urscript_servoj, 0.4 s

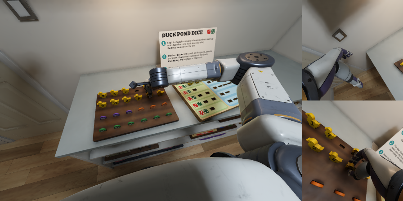R joints 89 41 -98 120 48 -78 85, 521 -111 846, 0 0 -100, 100 0 0, 18, tips 15 30 125, 24 63 126, 6 63 126, -10 40 66, -21 39 60. L joints 118 50 -74 69 81 -96 18, 607 381 1217, 0 0 -100, -100 0 0, 96, tips 15 12 123, 21 -106 124, 4 -106 125, -13 -107 122, -28 -104 102. Torso joints 586. Base. Head -15 51. Camera 123 -19 1292, 61 -16 -78, -25 -97 0
servoj([1.5576, 0.7220, -1.7044, 2.1005, 0.8446, -1.3639, 1.4897]) # right
rq_move(206) # right
set_thumb([0.015, 0.030, 0.125]) # right
set_index([0.024, 0.063, 0.126]) # right
set_middle([0.006, 0.063, 0.126]) # right
set_ring([-0.010, 0.040, 0.066]) # right
set_little([-0.021, 0.039, 0.060]) # right
servoj([2.0606, 0.8708, -1.2969, 1.1983, 1.4205, -1.6773, 0.3061]) # left
rq_move(0) # left
set_thumb([0.015, 0.012, 0.123]) # left
set_index([0.021, -0.106, 0.124]) # left
set_middle([0.004, -0.106, 0.125]) # left
set_ring([-0.013, -0.107, 0.122]) # left
set_little([-0.028, -0.104, 0.102]) # left
set_torso([0.586])
set_base([0.000, 0.000, 0.0000])
set_head([-0.2546, 0.8931])

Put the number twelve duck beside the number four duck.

servoj([1.5494, 0.7212, -1.7082, 2.0991, 0.8331, -1.3603, 1.4940]) # right
rq_move(255) # right
set_thumb([0.015, 0.037, 0.125]) # right
set_index([0.024, 0.053, 0.126]) # right
set_middle([0.006, 0.053, 0.126]) # right
set_ring([-0.010, 0.040, 0.065]) # right
set_little([-0.022, 0.039, 0.059]) # right
servoj([2.0614, 0.8699, -1.2967, 1.1969, 1.4206, -1.6777, 0.3057]) # left
set_base([0.000, 0.000, -0.0001])
